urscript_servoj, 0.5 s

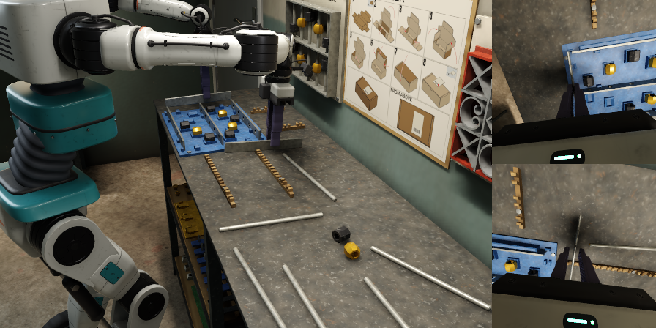R joints 87 48 -97 87 -87 83 63, 496 -280 36, -7 4 -100, -42 -91 0, 24. L joints 96 17 -109 65 -77 77 21, 569 115 63, 0 0 -100, -42 -91 0, 5. Torso joints 332. Base. Camera -365 -1151 552, 59 68 -43, 75 -67 -2
servoj([1.5184, 0.8432, -1.6906, 1.5167, -1.5235, 1.4423, 1.1031]) # right
rq_move(206) # right
servoj([1.6823, 0.2940, -1.9030, 1.1406, -1.3439, 1.3460, 0.3666]) # left
rq_move(246) # left
set_torso([0.332])
set_base([0.000, 0.000, 0.0000])

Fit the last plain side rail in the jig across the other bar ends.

servoj([1.5187, 0.8457, -1.6900, 1.5199, -1.5253, 1.4404, 1.1038]) # right
rq_move(254) # right
servoj([1.6833, 0.2929, -1.9025, 1.1390, -1.3425, 1.3492, 0.3658]) # left
rq_move(255) # left
set_base([0.000, 0.000, 0.0004])
